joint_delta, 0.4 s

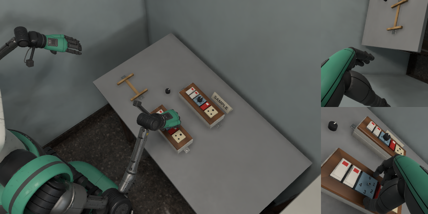R joints 22 26 -5 109 12 -86 25, 536 -302 62, 0 -1 -100, 96 -27 1, 32, tips 15 14 124, 15 79 125, 6 44 74, -10 40 66, -22 39 59. L joints 33 57 -15 119 61 -73 -27, 515 265 182, 34 24 -91, -59 81 -1, 96, tips 15 12 123, 21 -106 124, 4 -106 125, -13 -107 122, -28 -104 102. Torso joints 246. Base. Camera 144 -610 1169, 35 31 -88, 60 -80 -5

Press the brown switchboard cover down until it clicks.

R522498488505494480500495t500504500i500496500m500500500r500500500l500500500 L503500500499501498500500 B500500500
